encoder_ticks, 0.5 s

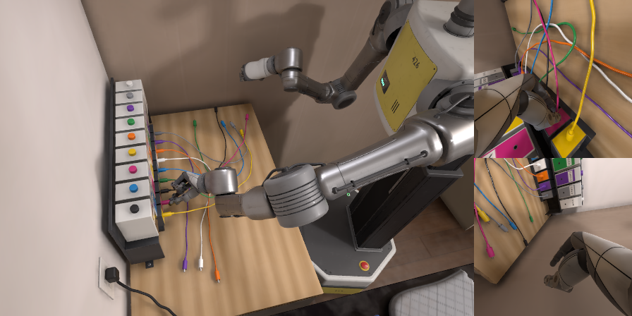R joints 4 12 -21 128 -28 -91 -12, 516 -316 182, 16 -65 -74, 97 24 0, 11, tips 15 31 134, 16 70 136, 7 47 80, -11 44 71. L joints 75 39 -125 78 -17 -30 53, 759 184 59, 76 40 -52, -25 91 34, 0, tips 17 -40 134, 18 -58 136, 7 -48 68, -11 -47 60. Torso joints 745. Base. Camera 568 691 966, -2 -61 -79, -100 -3 4
2096,2186,1808,3499,1727,1016,1910,11,15,31,134,16,70,136,7,47,80,-11,44,71,2899,2495,631,2934,1853,1706,2649,0,17,-40,134,18,-58,136,7,-48,68,-11,-47,60,745,0,0,2048

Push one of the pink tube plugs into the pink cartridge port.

2094,2186,1808,3504,1726,1015,1910,11,15,31,134,16,71,136,7,47,80,-11,44,71,2907,2493,613,2954,1851,1680,2661,0,18,-53,130,20,-45,131,7,-49,67,-11,-47,60,744,0,0,2048
